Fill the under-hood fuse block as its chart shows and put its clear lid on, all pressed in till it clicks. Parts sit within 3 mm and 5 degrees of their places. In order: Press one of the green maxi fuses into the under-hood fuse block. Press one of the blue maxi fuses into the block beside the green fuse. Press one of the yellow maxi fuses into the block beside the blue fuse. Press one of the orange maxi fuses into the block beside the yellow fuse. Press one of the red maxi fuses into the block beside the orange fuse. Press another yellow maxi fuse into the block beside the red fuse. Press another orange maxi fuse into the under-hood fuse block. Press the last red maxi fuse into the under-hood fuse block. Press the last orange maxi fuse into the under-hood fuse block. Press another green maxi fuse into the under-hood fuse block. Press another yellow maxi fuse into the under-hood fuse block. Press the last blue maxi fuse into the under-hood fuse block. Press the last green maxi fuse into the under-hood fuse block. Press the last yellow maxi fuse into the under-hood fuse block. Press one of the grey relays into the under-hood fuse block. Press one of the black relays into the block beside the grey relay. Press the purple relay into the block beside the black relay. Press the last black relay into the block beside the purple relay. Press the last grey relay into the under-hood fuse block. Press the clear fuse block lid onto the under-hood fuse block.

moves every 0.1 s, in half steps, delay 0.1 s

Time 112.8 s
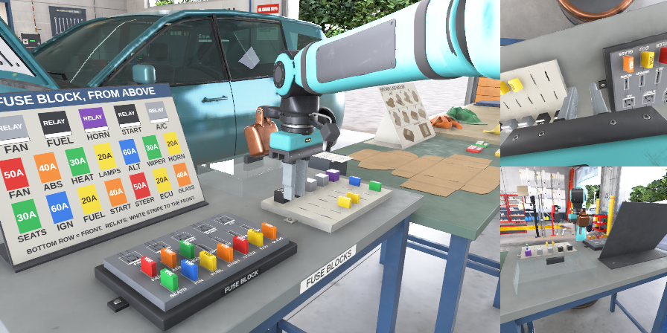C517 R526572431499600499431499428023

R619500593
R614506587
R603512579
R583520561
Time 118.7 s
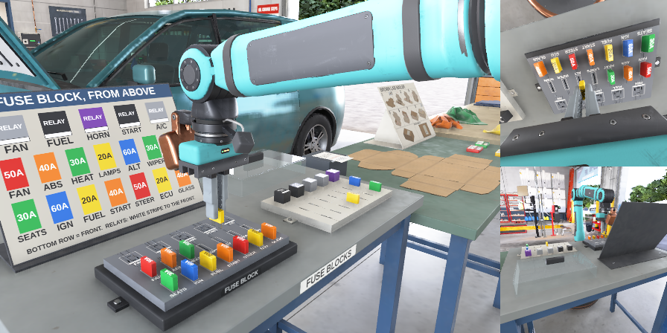C517 R486571401501600500431501428007

R479532484
R490522493
hold
hold
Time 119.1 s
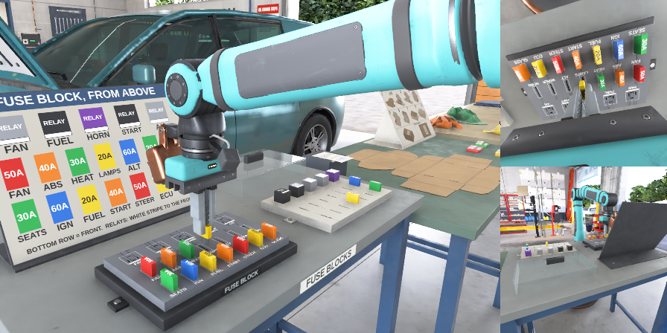C517 R482576398500600500431500428007

hold
R501498499
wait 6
R503504500
R501508499
R501514499
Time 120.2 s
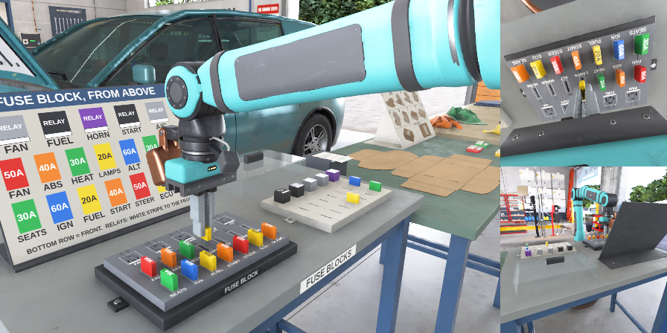C517 R482577398500600500431500428007

R501518499
R501524499
R501530499
R501534499
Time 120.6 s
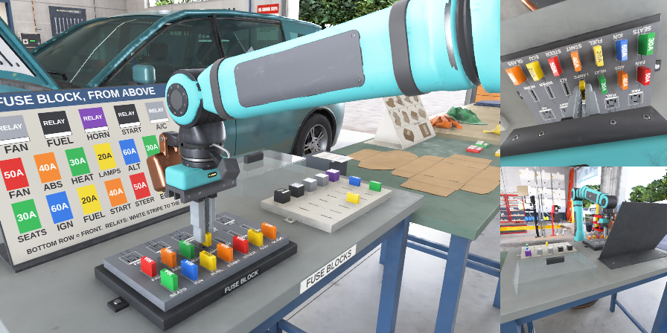C517 R482579398500600500431500428007

R501534499
R501532499
R501522499
R501510499
R501496499
R501492499
hold
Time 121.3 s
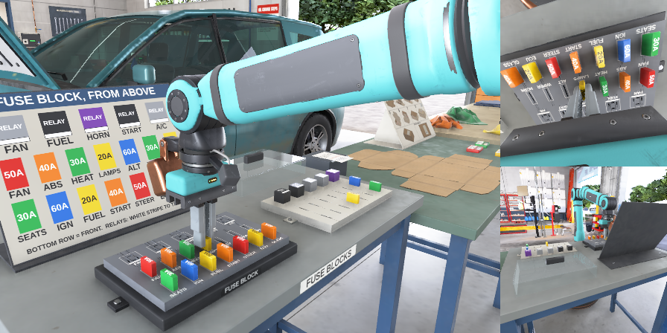C517 R482581398500600500431500428007

hold
hold
R501492499500500500516
hold
hold
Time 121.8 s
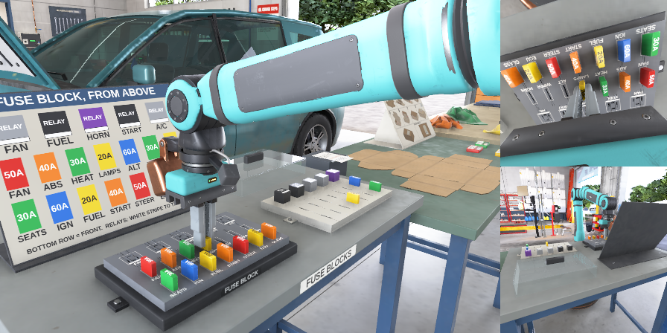C517 R482581398500600500431500428014

hold
hold
hold
R501494499
R503480500
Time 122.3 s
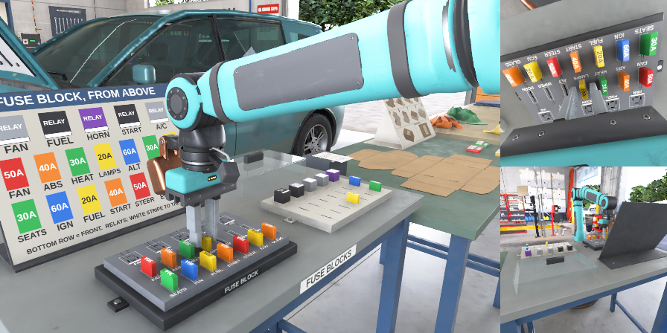C517 R482580398500600500431500428023

R508462506
R526452525
R550450549
R575464575
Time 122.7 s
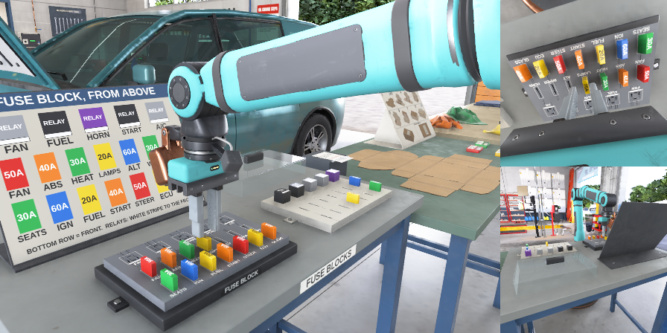C517 R484575400500600500431500428023

R592478594
R604490606
R608494610
R610498613
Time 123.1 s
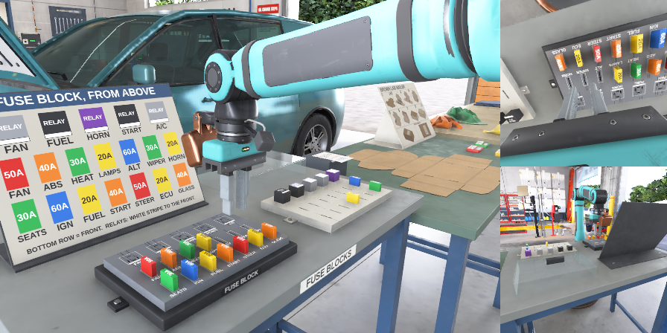C517 R497572414500600499431499428023

R610498613
R612498614
R611498613
R612498614
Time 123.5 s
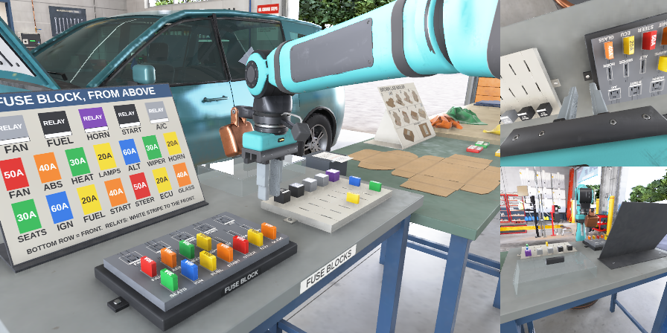C517 R514572431500600499431499428023

R611498613
R613498613
R612498612
R612498612
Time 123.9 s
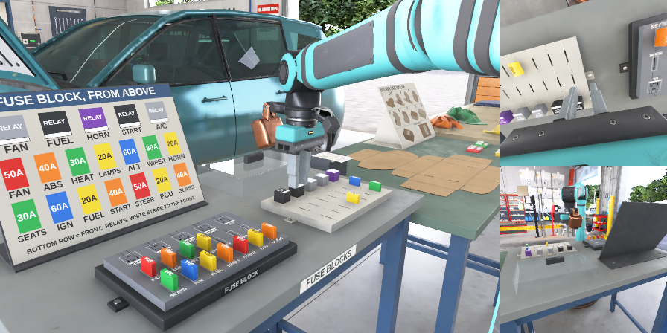C517 R530572448499600499431499428023

R611498613
R611498613
R611500613
R611500613
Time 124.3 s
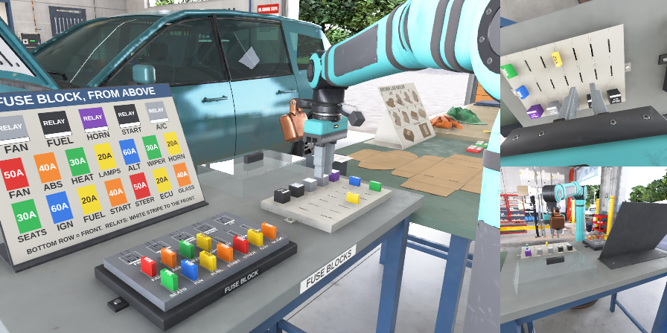C517 R547572466500600499431499428023

R609500612
R602504604
R593510594
R575518575
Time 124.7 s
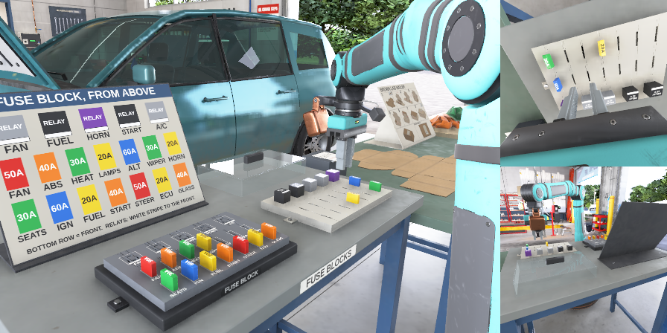C517 R563572483500600499431499428023

R557524554
R535526533
R521520516
R510514507
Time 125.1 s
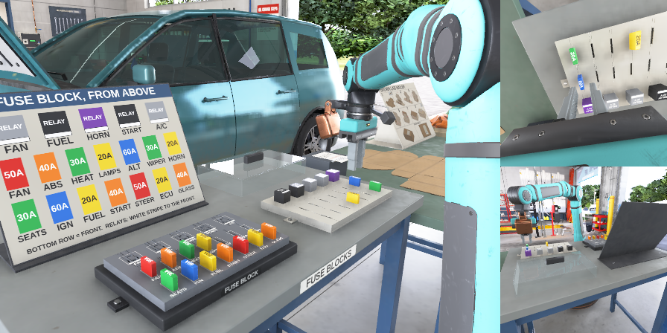C517 R571576491500600500431500428023

hold
hold
hold
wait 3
R499496496
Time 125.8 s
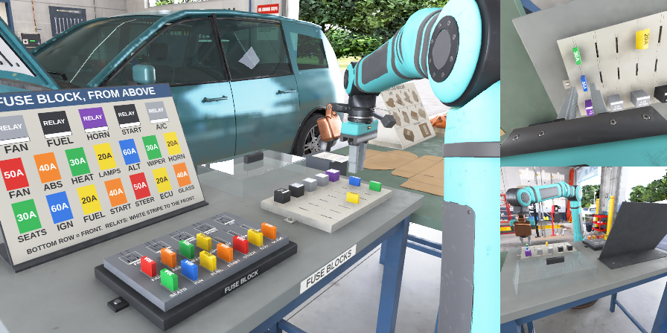C517 R572578492500600500431500428023

hold
hold
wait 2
R500514497
R500530497
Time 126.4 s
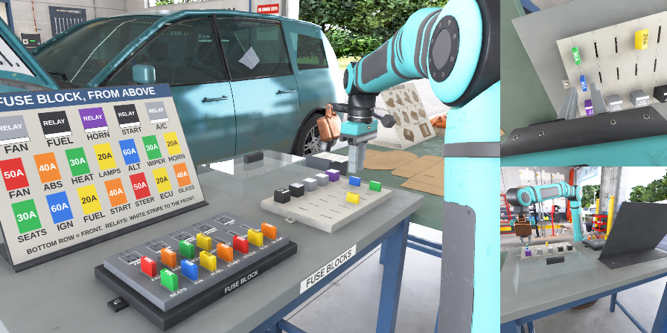C517 R572578492500600500431500428023

R500540497
R500538497
R500526497
R501514499
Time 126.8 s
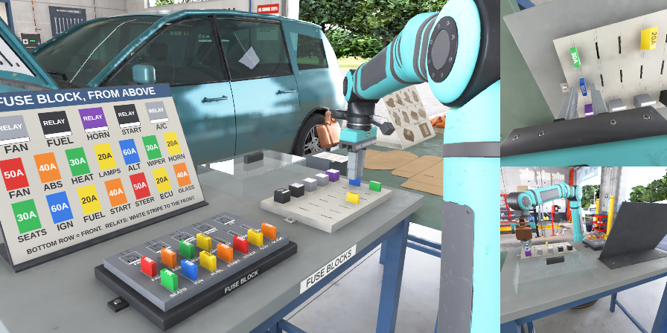C517 R572583492500600500431500428023

R500506497
hold
hold
R500498497501500501476
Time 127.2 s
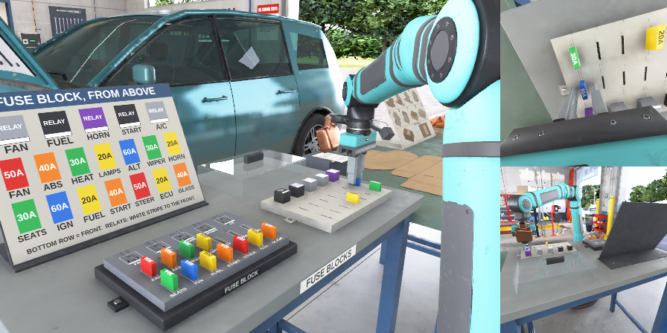C517 R572585492500600500431500428023

hold
hold
hold
hold
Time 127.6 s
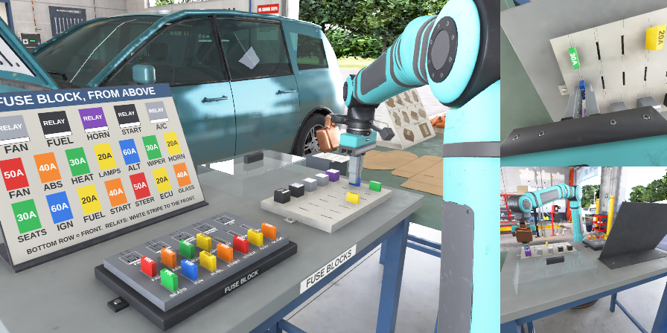C517 R572585492500600500431500428007

R501496499
R501492499
R503478497
R500458494
R493434487
R482416478
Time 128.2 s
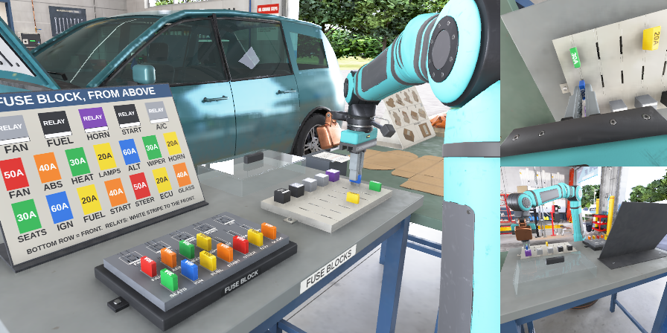C517 R572582492500600500431500428007

R457418452
R432432426
R410454403
R399474391
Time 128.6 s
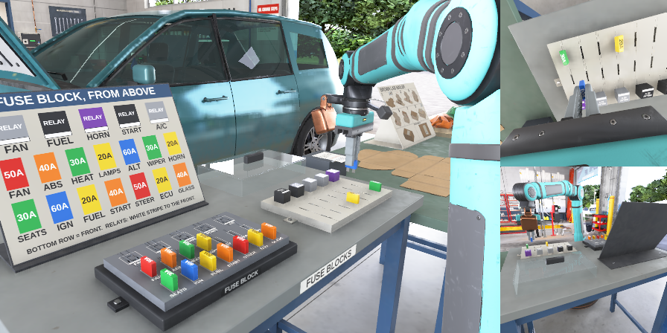C517 R565571485500600500431500428007

R394488386
R392496384
R392496384
R394498383
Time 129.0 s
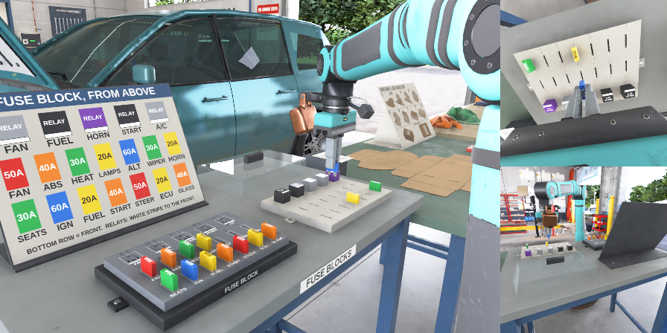C517 R549569468500600501431501428007

R394498383
R392498384
R392498384
R392498384
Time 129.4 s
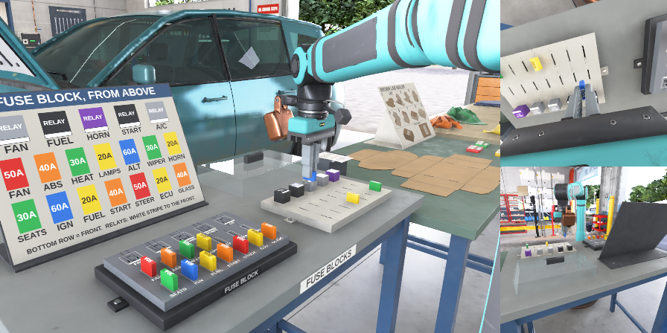C517 R533569451500600501431501428007

R391498383
R391496383
R391498383
R392498384
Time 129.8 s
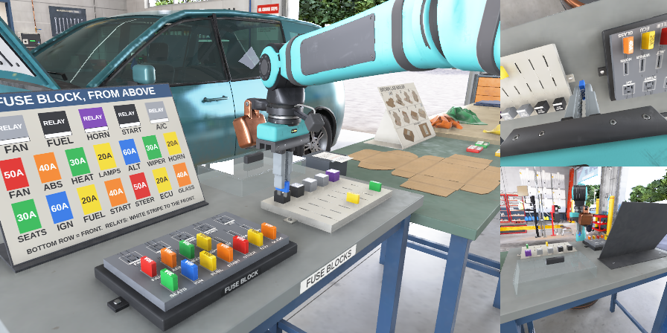C517 R516569434500600501431501428007

R392498384
R394500386
R401508393
R413518406
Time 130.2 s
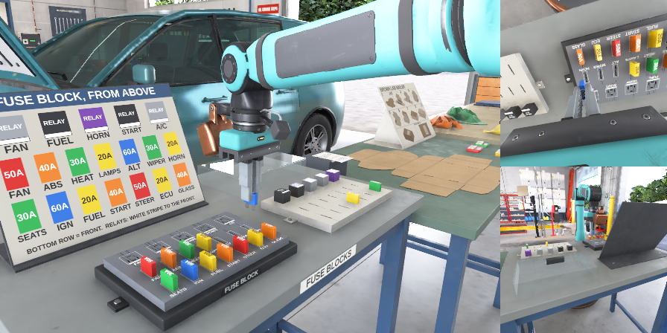C517 R500569416500600501431501428007

R434528428
R453536451
R472534471
R486526486
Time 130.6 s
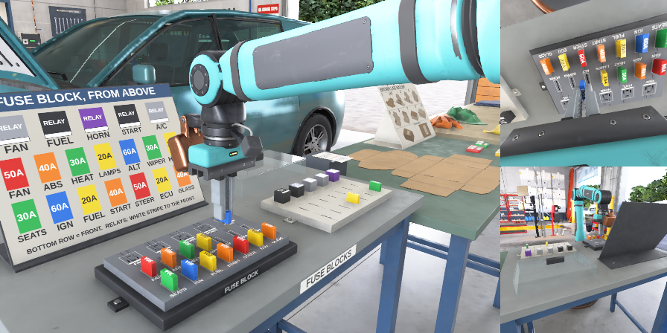C517 R490573405500600501431500428007

R496516493
R500508497500500500500
hold
hold
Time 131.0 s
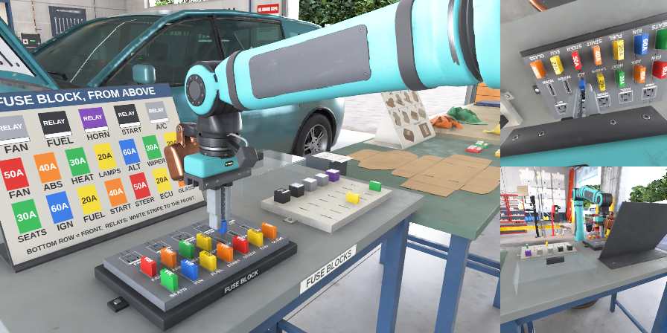C517 R489576404500600500431500428007

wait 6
R501502501
R501508501
R501514501
R501518499
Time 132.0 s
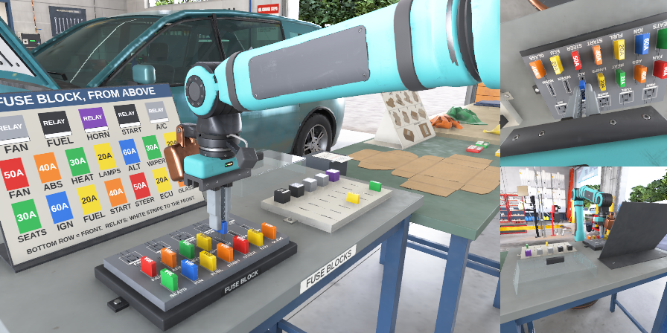C517 R489577405500600500431500428007

R501524499
R501530499
R501534499
R501534499
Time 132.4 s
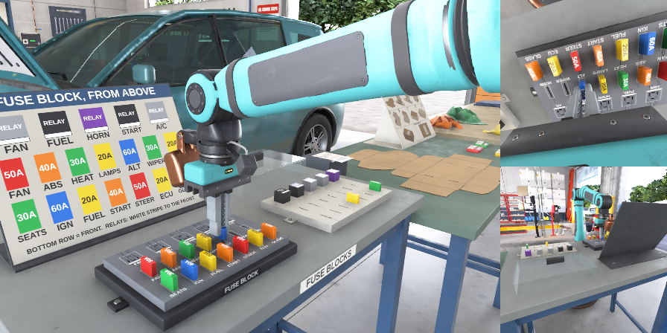C517 R489580405500600500431500428007

R501530499
R501524499
R501510499
R501496499
R501494499
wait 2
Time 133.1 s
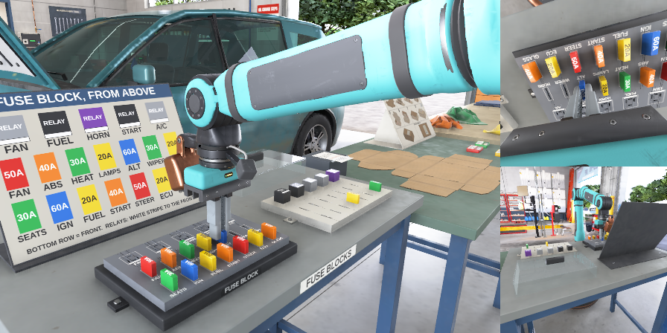C517 R488581405500600500431500428007

hold
R501492499500500500516
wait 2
R501498499
hold
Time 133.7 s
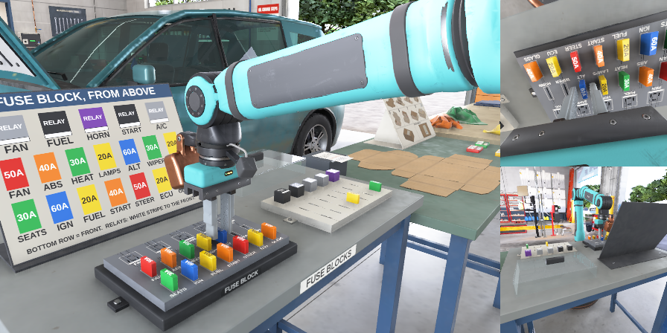C517 R489580405500600500431500428023

R501498499
R501494499
R503480500
R507464504
R526454519
R550452538
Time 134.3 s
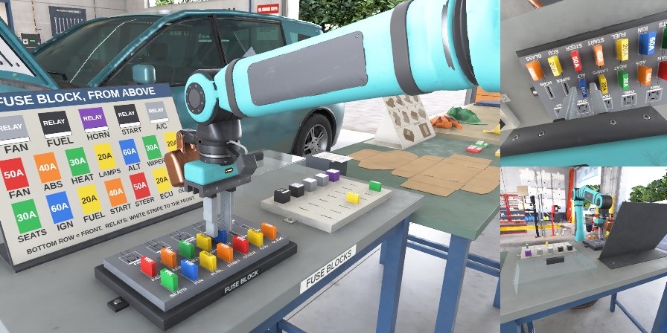C517 R489578405500600500431500428023

R576462560
R596476577
R608488588
R614494590
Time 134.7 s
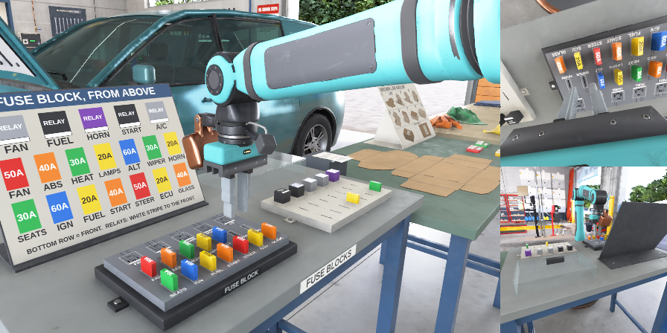C517 R498572412500600500431500428023

R617498593
R617498593
R617498593
R617498593
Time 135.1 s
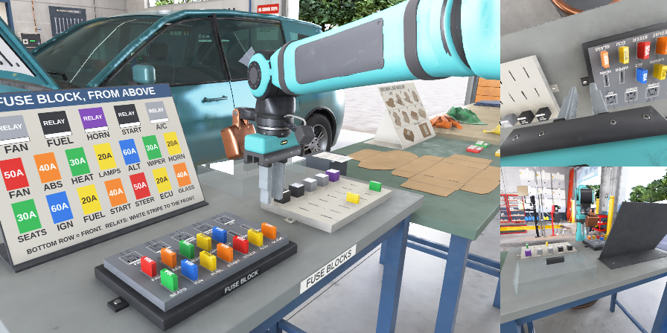C517 R515572426499600500431499428023

R617498593
R617500593
R617498593
R617498593
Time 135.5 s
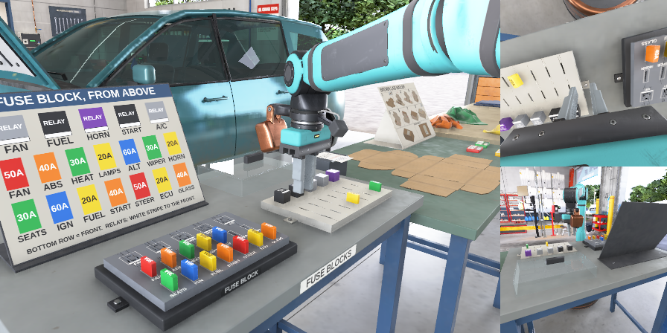C517 R532572441499600500431499428023

R617498593
R617498593
R618498592
R618498592
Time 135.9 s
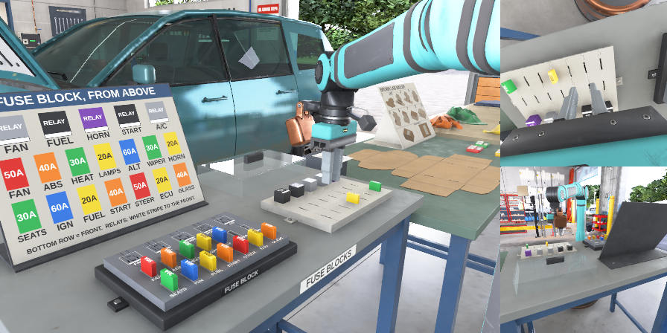C517 R549572455499600500431499428023

R617498593
R615500592
R607506586
R597512576
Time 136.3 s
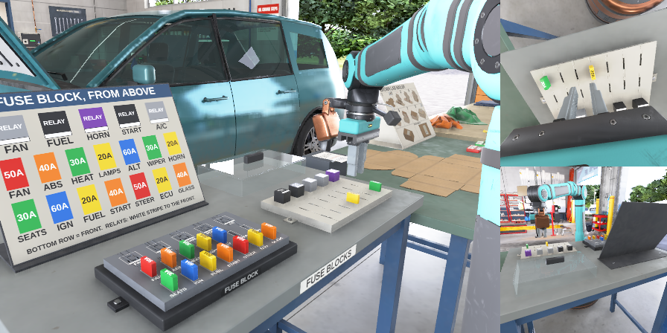C517 R567572469499600500431499428023

R578518561
R560524545
R538524528
R521522513
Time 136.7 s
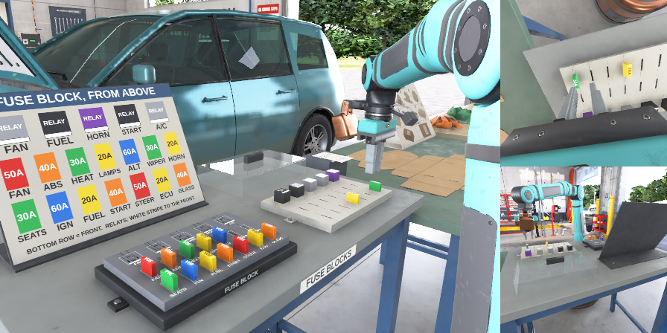C517 R580574480500600500431500428023

hold
R503506500
hold
hold
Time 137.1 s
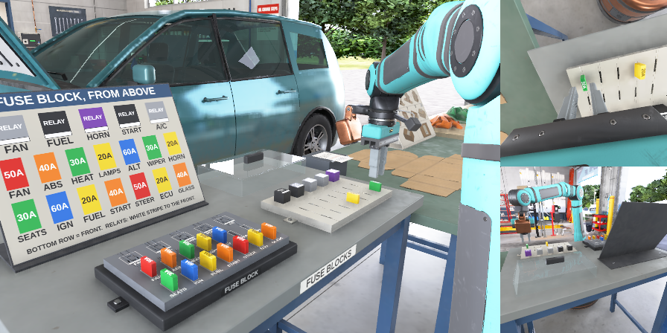C517 R582578482500600500431500428023

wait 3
R499496496
hold
hold
R500514497
R500532497
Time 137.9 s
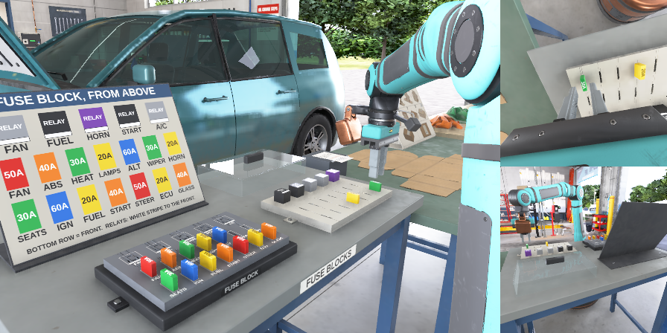C517 R582578482500600500431500428023

R500542497
R500538497
R500524497
R502514496
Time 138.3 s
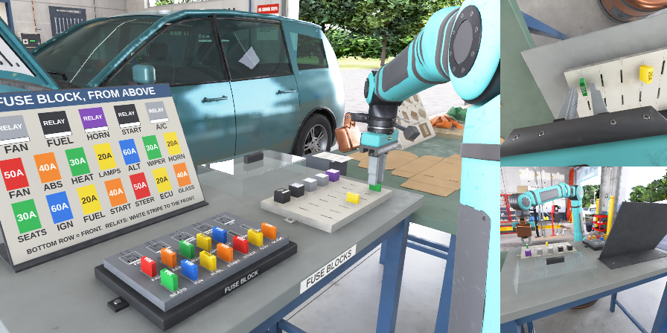C517 R582583482500600500431500428023

R500506497
hold
hold
R501498499500500500476
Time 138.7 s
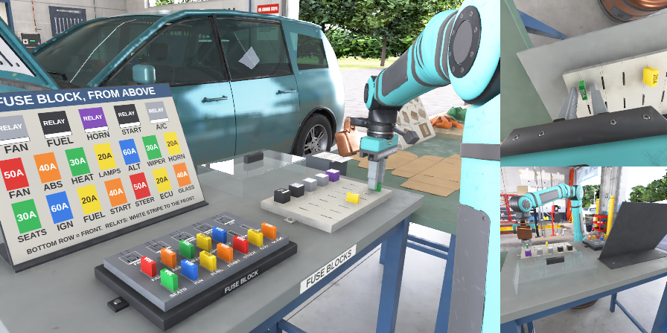C517 R582585482500600500431500428023

hold
hold
hold
hold
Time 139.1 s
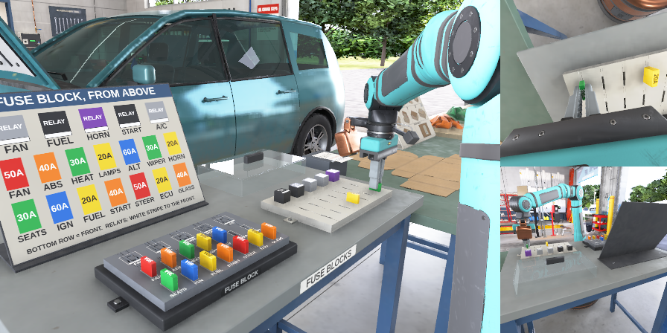C517 R582585482500600500431500428007

R500496497
R500492497
R500478497
R499460496
R495436491
R483420483
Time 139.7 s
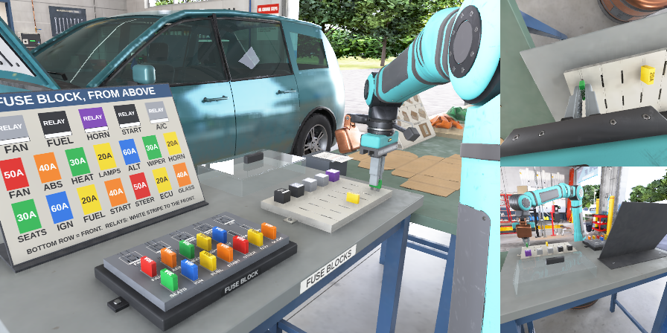C517 R582582482500600500431500428007

R458418462
R431430442
R407452423
R395472410
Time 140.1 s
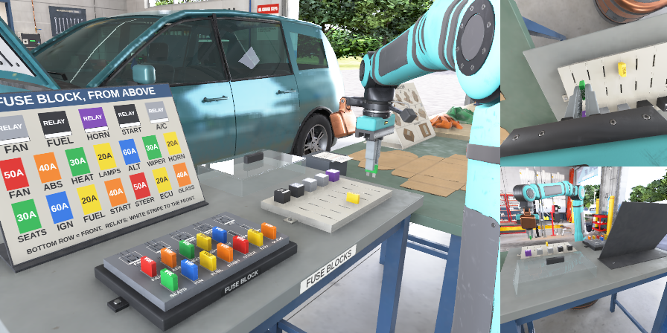C517 R576571477500600500431500428007

R389488407
R388494405
R386496404
R386498404
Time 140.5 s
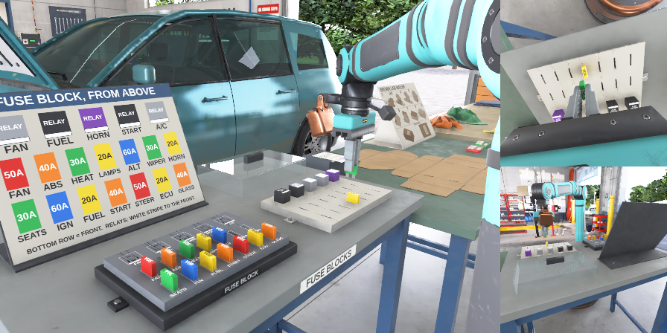C517 R559569463501600500431501428007

R386498404
R386498404
R386498404
R386498404
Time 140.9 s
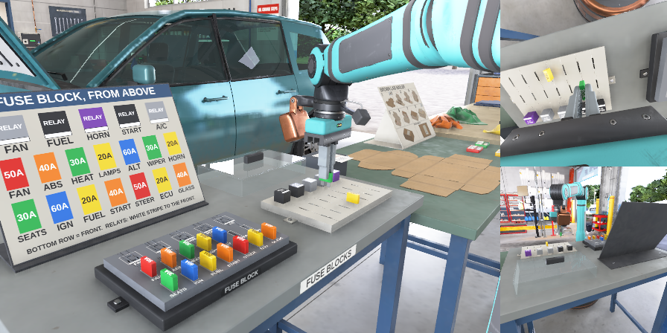C517 R541569449501600500431501428007

R386498404
R386498404
R385498402
R386498404
